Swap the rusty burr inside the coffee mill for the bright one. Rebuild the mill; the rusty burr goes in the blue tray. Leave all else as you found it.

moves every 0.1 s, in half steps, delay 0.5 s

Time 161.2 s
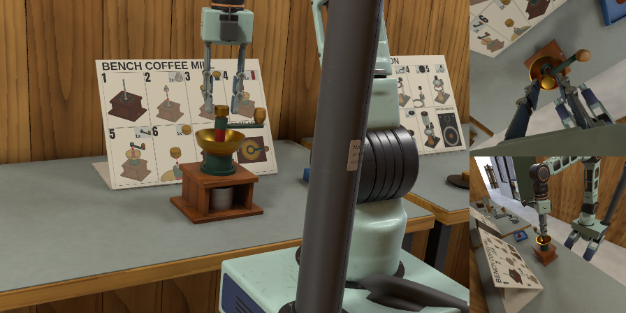C518 R498569552500600500597500525039e531479473

R500500500500390500500
R500500500500390500500
R500500500499392502500
R500500500499392502500
R500500500502388501500
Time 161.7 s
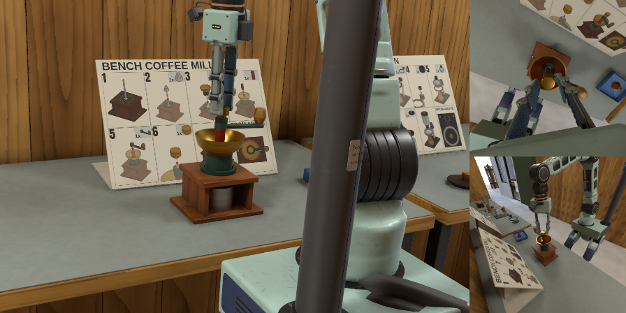C518 R498569552500600500528500596039e534479475

R500500500502392501500
R500500500500390500500
R500500500500388500500
R500500500500396500500
R500500500500436500500
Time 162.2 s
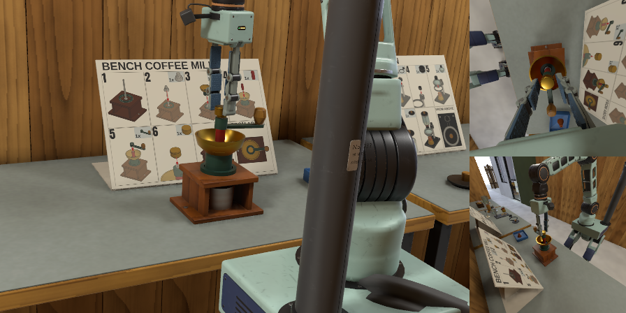C518 R498569552500600500432500573039e537479476

hold
hold
R502500501500500500484
hold
hold
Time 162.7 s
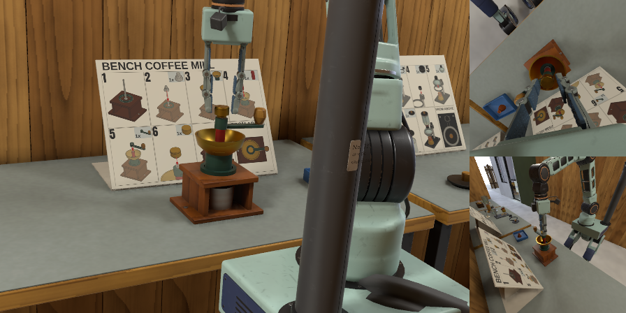C518 R498569552500600500401500485039e540479477

hold
R498500499
hold
hold
R498500499500500500490
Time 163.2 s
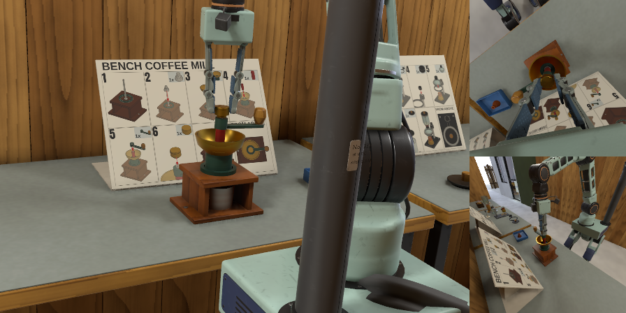C518 R498569552500600500402500481029e540479478

hold
hold
hold
hold
R498500499500546500500
R498500499500592500500
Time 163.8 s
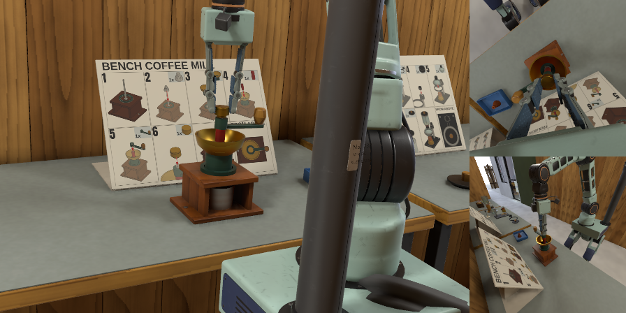C518 R498569552500600500402500481029e540479478

R498500499500610500500
R498500499500610500500
R498500499500608500500
R498500499500610500500
R498500499500610500500
R497500500500612500500
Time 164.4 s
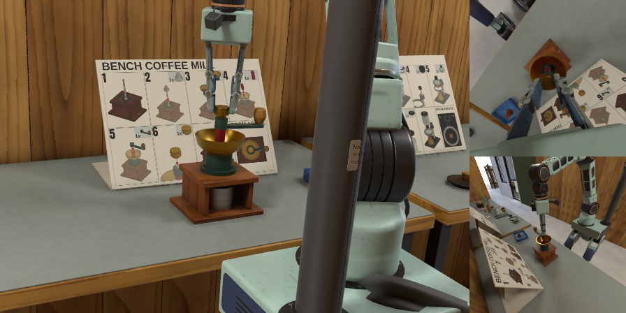C518 R498569552500600500401500515029e539479477

R497500500500612500500
R497500500500612500500
R497500500500608500500
R497500500500610500500
R497500500500610500500
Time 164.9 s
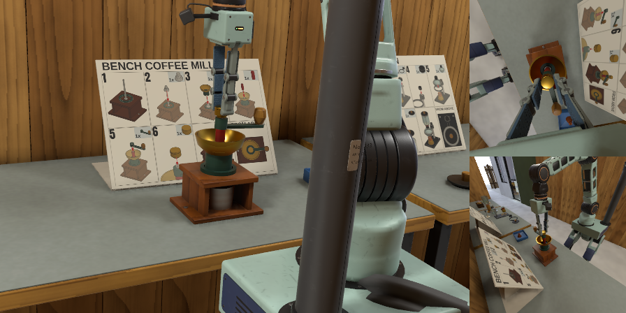C518 R499569552500600500461500592029e536478475

R497500500498612499500
R497500500500610500500
R497500500500612500500
R499500502500610500500
R499500502500610500500
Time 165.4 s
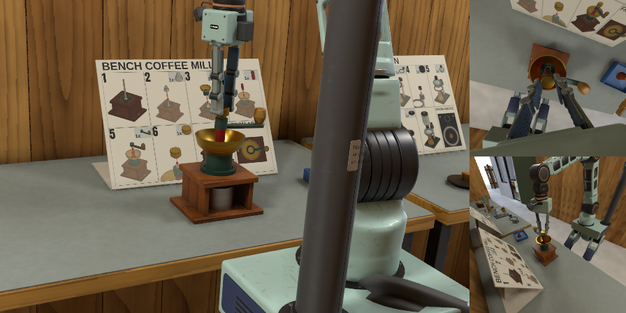C518 R499569552500600500559500580029e534478474

R499500502500608500500
R499500502501612498500
R499500502501610498500
R499500502500608500500
R499500502500610500500
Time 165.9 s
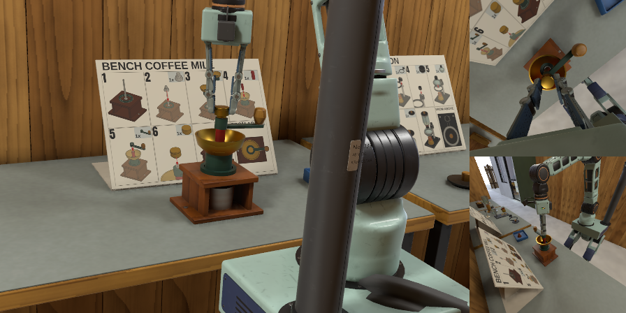C518 R498569552500600500599500488029e531479473

R499500502498612499500
R500500500498610499500
R500500500500612500500
R500500500500612500500
R500500500500602500510
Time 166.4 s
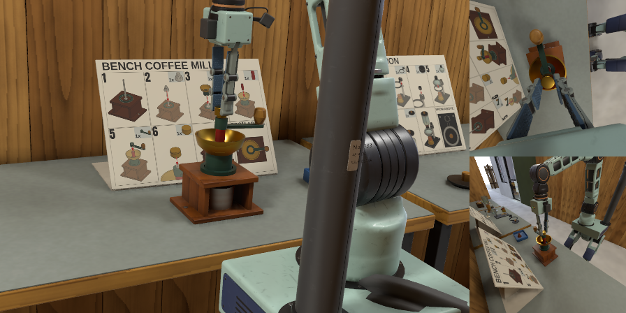C518 R498569552500600500542500409029e528479472

R500500500500564500500
R500500500500524500500
hold
R500500500500492500500
R500500500500452500500
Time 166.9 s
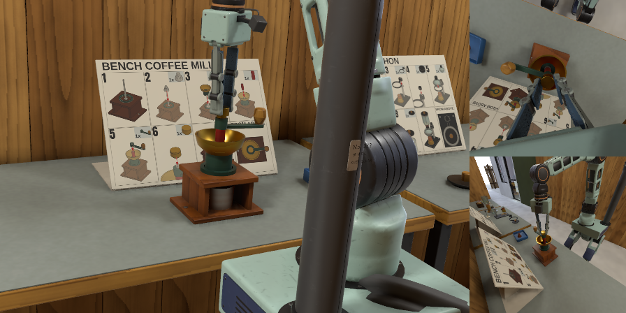C518 R498569552500600500443500418029e524479471

R500500500500412500500
R500500500500394500500
R500500500500392500500
R500500500500390500500
R500500500500390500500
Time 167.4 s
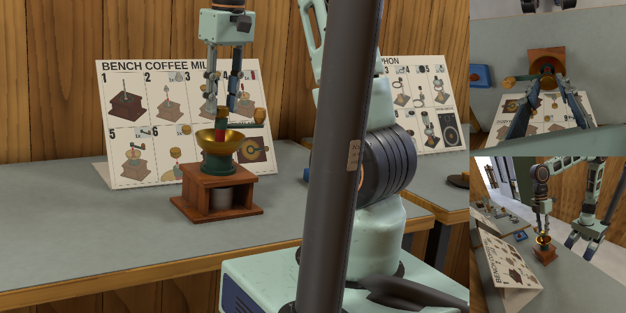C518 R498569552500600500423500436039e523479470

R500500500500388500500
R500500500500390500500
R500500500500390500500
R500500500500388500500
R500500500499388502500
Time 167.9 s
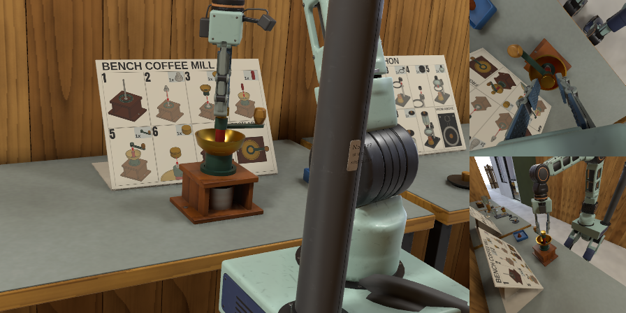C518 R498569552500600500505500400039e526479472

R500500500499392502500
R500500500500392500500
R500500500500388500500
R500500500500388500500
R500500500500388500500
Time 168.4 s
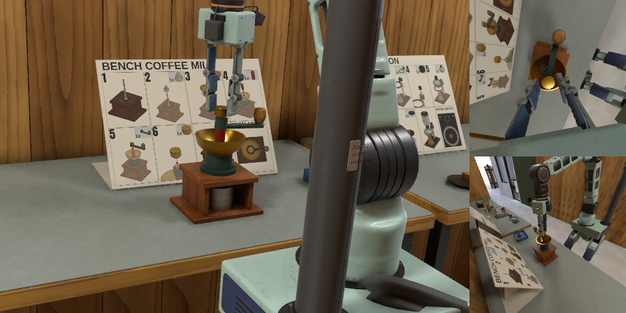C518 R498569552500600500589500455039e530479473

R498500499500388500500
R500500500500390500500
R500500500500392500500
R500500500500390500500
R500500500500388500500
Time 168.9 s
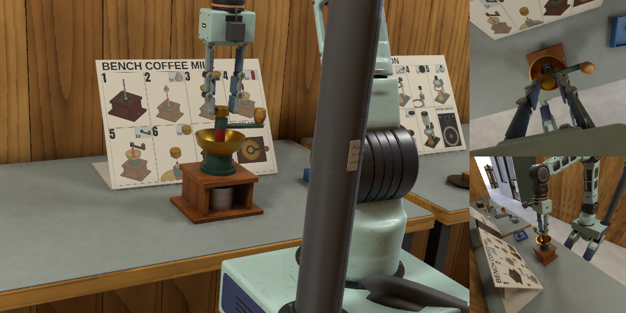C518 R498569552500600500585500553039e532479474

R500500500500388500500
R500500500499390502500
R500500500499392502500
R500500500500390500500
R500500500500392500500
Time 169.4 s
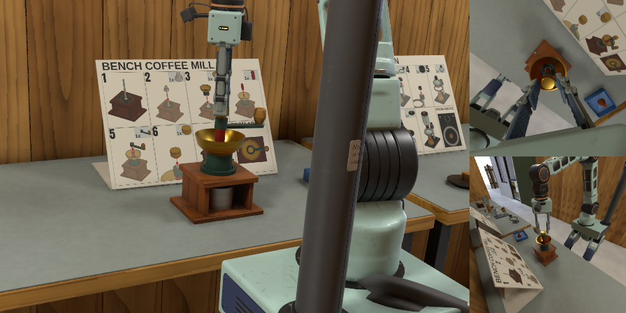C518 R498569552500600500498500600039e535479475

R500500500500390500500
R500500500502398501500
R500500500499434502500
R500500500500478500500
R500502500500498500500
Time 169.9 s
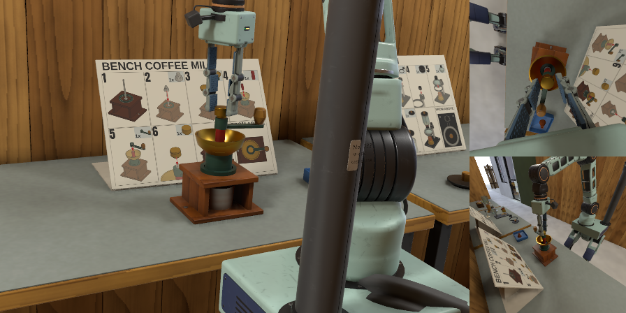C518 R498569552500600500413500549039e538479477

R500500497500500500484
hold
hold
hold
hold
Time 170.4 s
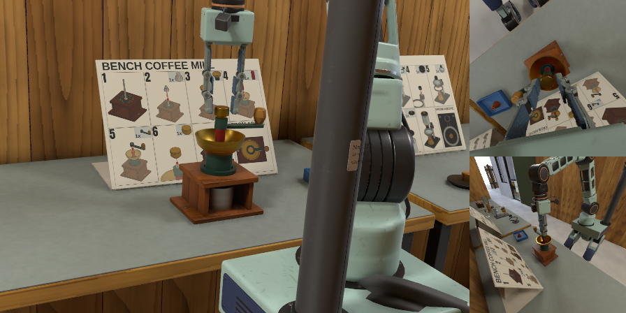C518 R498569552500600500402500481039e540479478

R499500502500500500491
hold
hold
R497500500500546500500
R497500500500592500500
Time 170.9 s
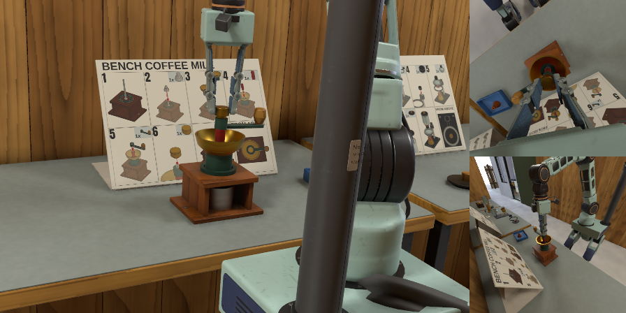C518 R498569552500600500402500481029e540479478

R497500500500608500500
R497500500500610500500
R497500500500614500500
R497500500501612498500
R499500502501612498500
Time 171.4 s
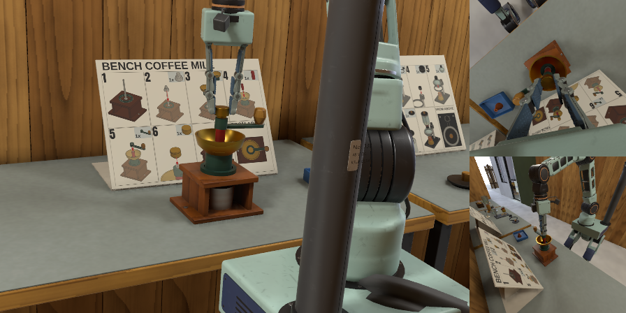C518 R498570552500600500400500494028e540479478

R499500502500612500500
R499500502500612500500
R497500500500610500500
R498500499500612500500
R498500499500612500500
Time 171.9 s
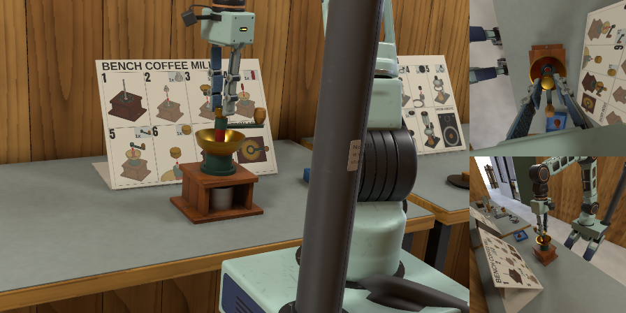C518 R498570552500600500443500582028e537479476

R500500500500610500500
R500500500500612500500
R498500499500608500500
R498500499500610500500
R498500499500610500500
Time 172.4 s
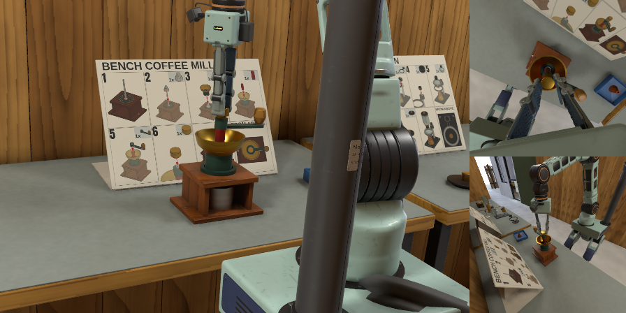C518 R498570552500600500543500590028e534478474

R497500500498612499500
R497500500498612499500
R498500499500610500500
R498500499501612498500
R497500500501610498500
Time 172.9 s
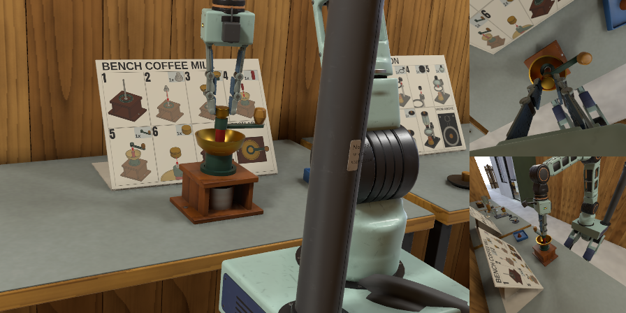C518 R498570552500600500599500510028e531478473

R497500500500610500500
R497500500500610500500
R497500500500610500500
R497500500500612500500
R497500500500612500500
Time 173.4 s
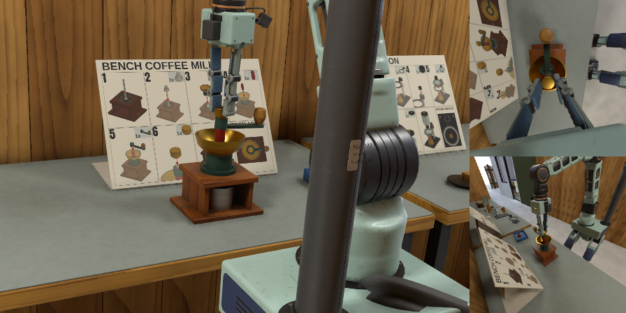C518 R498570552500600500559500419028e528479472

R497500500500602500510
R497500500500562500500
R499500502500524500500
hold
R502500501500494500500
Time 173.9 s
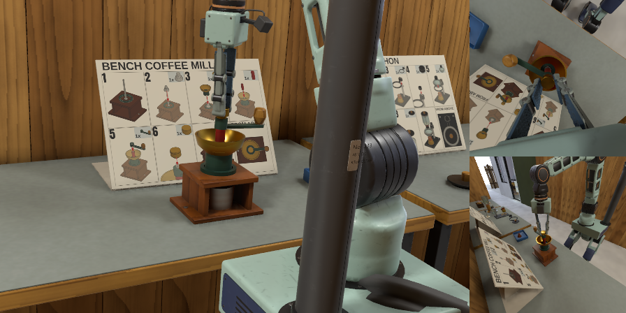C518 R498570552500600500461500408028e525479471

R500500500500456500500
R500500500500416500500
R500500500500396500500
R500500500500394500500
R500500500500394500500
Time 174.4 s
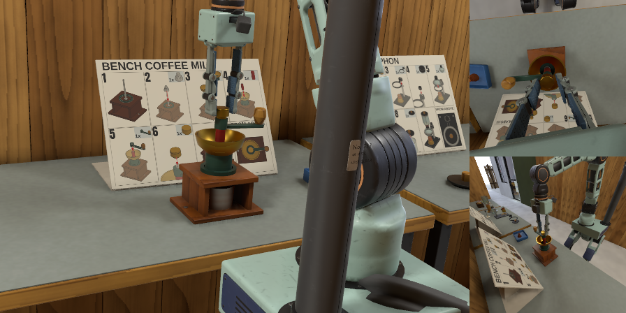C518 R498570552500600500422500438039e523479470

R500500500500392500500
R501500498500392500500
R501500498500394500500
R500500500500396500500
R500500500500396500500
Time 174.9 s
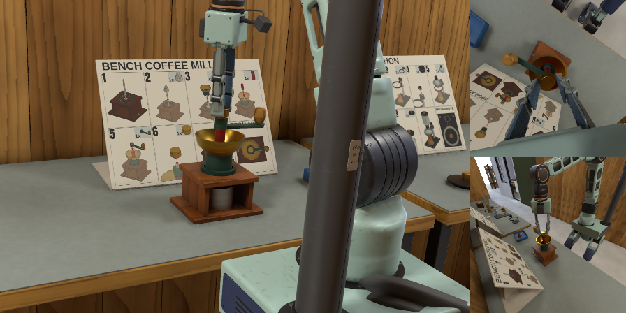C518 R498570552500600500482500402039e526479471

R500500500499394502500
R500500500499394502500
R500500500500394500500
R500500500500396500500
R500500500500394500500
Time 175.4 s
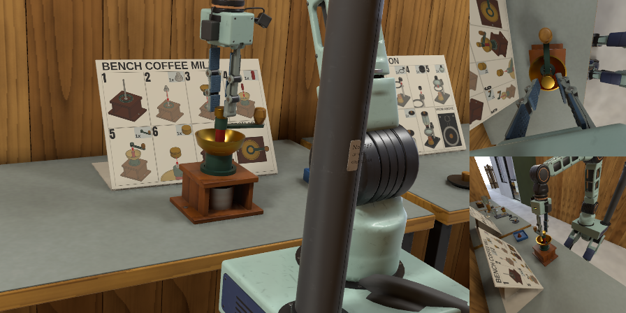C518 R498570552500600500573500432039e529479472

R502500501500396500500
R500500500500396500500
R500500500500396500500
R500500500500394500500
R500500500500394500500
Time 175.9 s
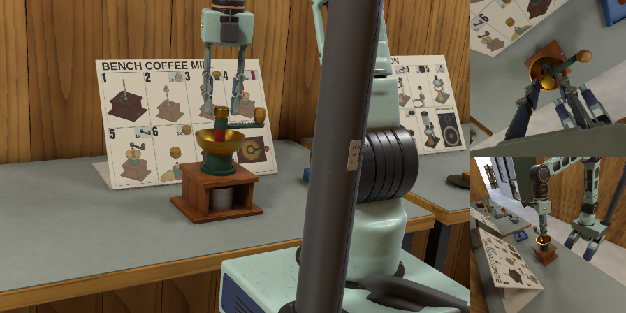C518 R498570552500600500597500525039e532479474

R500500500500392500500
R500500500500394500500
R500500500500396500500
R500500500499396502500
R500500500499394502500
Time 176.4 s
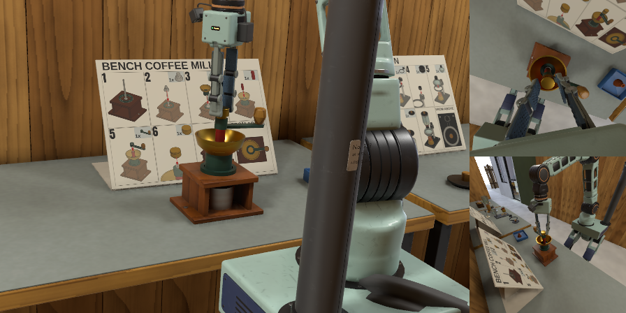C518 R498570552500600500533500594039e534479475

R500500500500394500500
R498500499502396501500
R498500499500404500500
R502500501500440500500
R500502500500476500500
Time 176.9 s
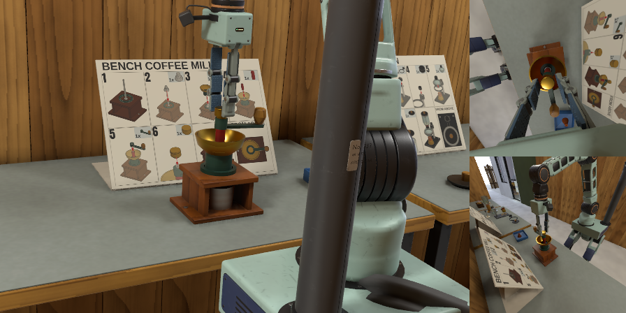C518 R498570552500600500438500578039e537479476

R500500500
R500500500500500500482
R500500500
hold
hold
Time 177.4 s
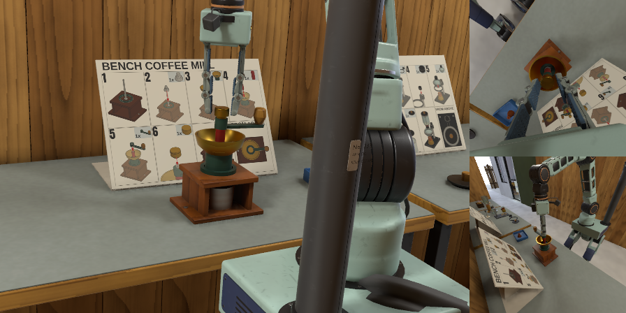C518 R498570552500600500400500504039e539479477

hold
hold
hold
hold
R497500500500546500500
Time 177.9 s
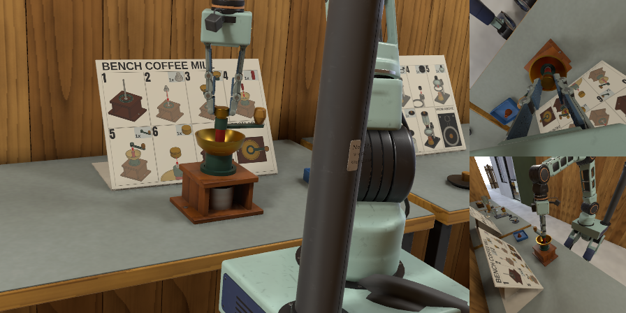C518 R498570552500600500400500503029e539479477

R497500500500590500500
R497500500500606500500
R498500499500604500500
R498500499500606500500
R498500499500606500500
R497500500500608500500
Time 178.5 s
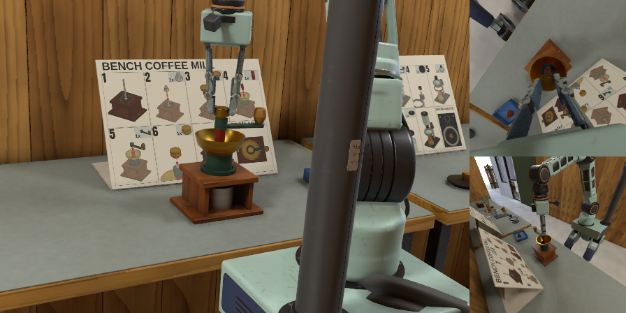C518 R498570552500600500401500515029e539479477

R497500500500608500500
R497500500501604498500
R497500500501604498500
R498500499500606500500
R498500499500608500500
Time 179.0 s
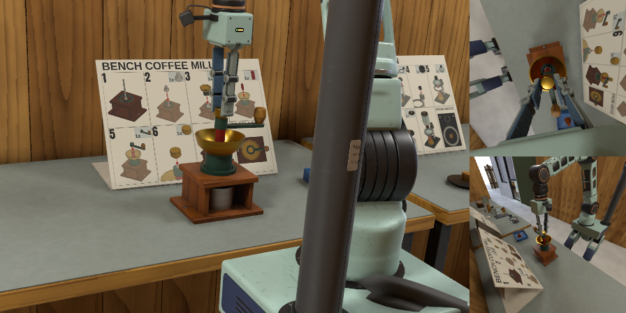C518 R498570552500600500458500591029e536479476

R498500499500606500500
R497500500500608500500
R497500500500606500500
R497500500500606500500
R498500499501608498500
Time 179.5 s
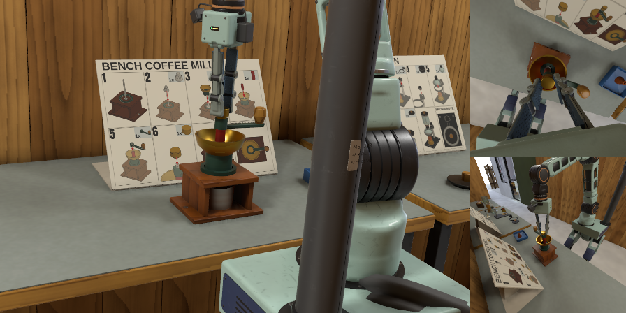C518 R498570552500600500554500584029e533479475

R497500500501608498500
R497500500500606500500
R497500500498604499500
R497500500498606499500
R497500500500606500500
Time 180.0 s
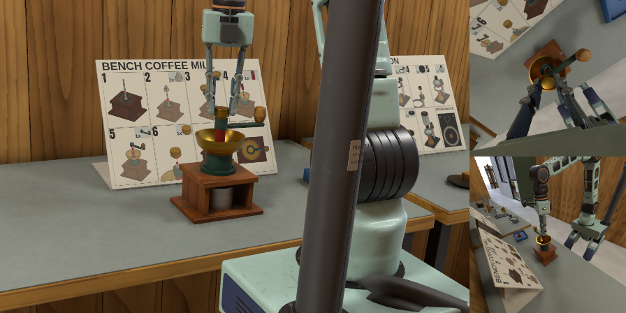C518 R498570552500600500600500501029e531479474

R497500500500604500500
R497500500500608500500
R497500500500608500500
R497500500498604499500
R497500500498608499500
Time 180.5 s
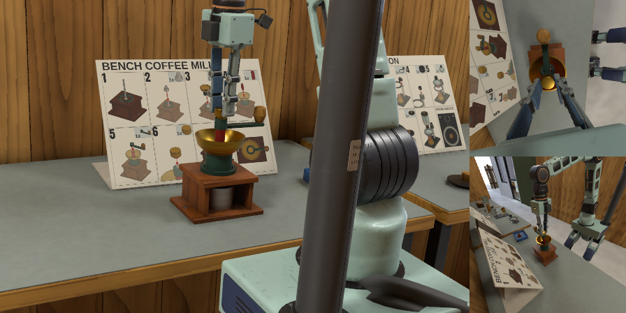C518 R498570552500600500554500416029e528479472

R500500500500486500500
hold
hold
hold
hold
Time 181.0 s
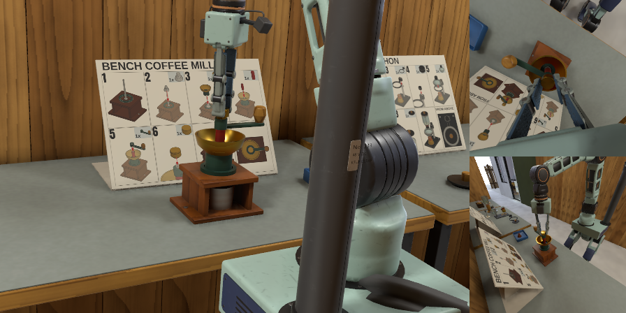C518 R498570552500600500460500408029e525479471

R503500500500512500500
R503500500500524500500
R501500498500526500500
R501500498500522500500
R501498498
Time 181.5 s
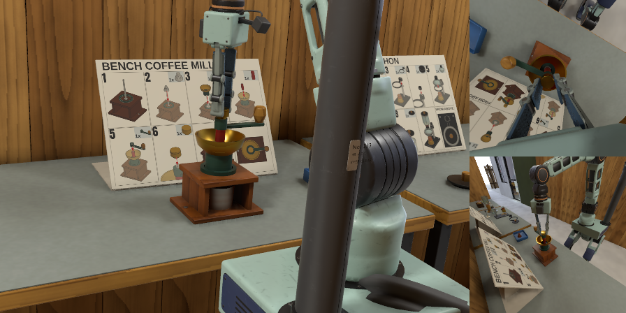C518 R498570552500600500465500406029e525479471

R501496498
hold
R500496500500502500500
hold
hold
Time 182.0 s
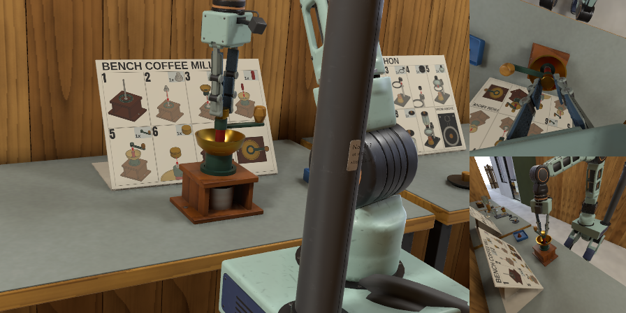C518 R498570552499600500449500414028e525479471

hold
hold
R501492498
hold
hold
R501498498500500500500
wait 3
R501498498500500500517
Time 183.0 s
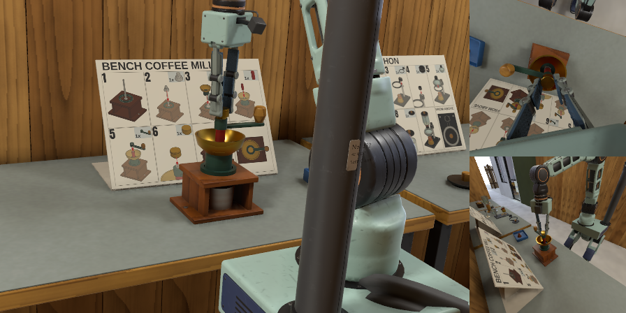C518 R498570552499600500448500414028e525479471

hold
hold
hold
hold
hold
R500494500
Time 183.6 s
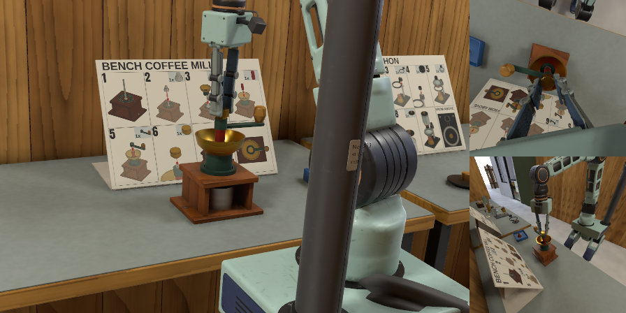C518 R498570552499600500448500414031e525479471

R499472502
R501452496501496498508
R508440481500486497500
R516440464498474499527
R522446449499468502500
R527454438500468500517
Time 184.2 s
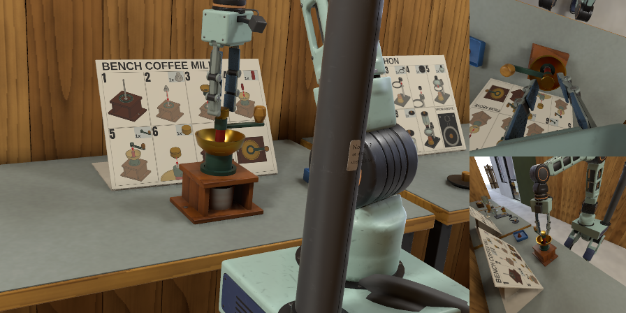C518 R498569552499600500448500414046e525479471

R529460432500468500500
R526468440498472499500
R520474455498480499500
R510482475498488499500
R505492489
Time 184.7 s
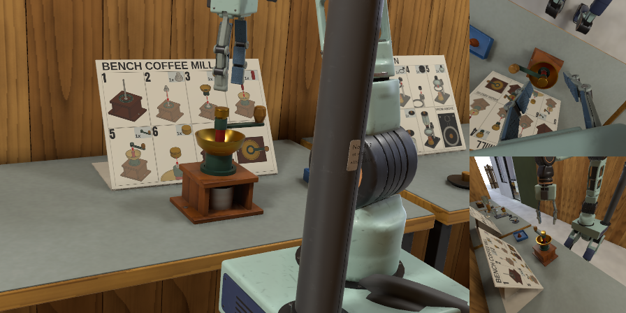C518 R502554543500600501466500406075e531475463

hold
hold
hold
hold
hold
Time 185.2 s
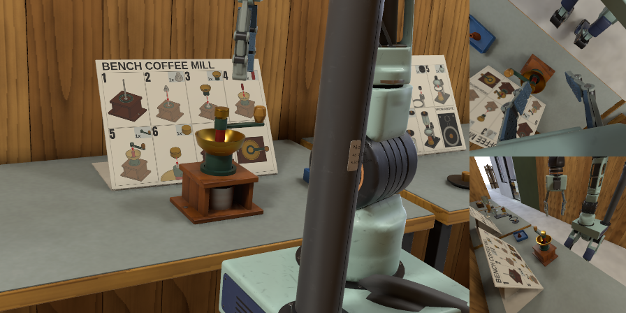C518 R508546531500600501485501401080e542472450

R499504502
hold
R500502500
hold
hold
hold
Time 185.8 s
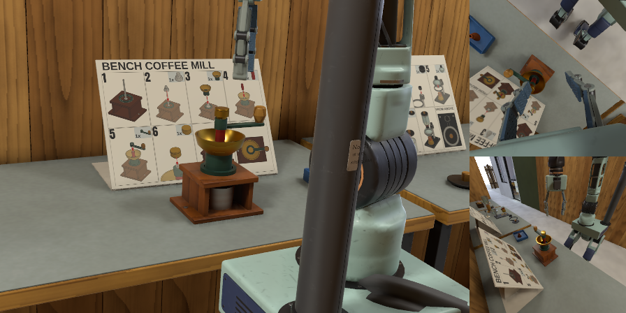C518 R508547531500600500485501401080e542472450

hold
hold
hold
hold
hold
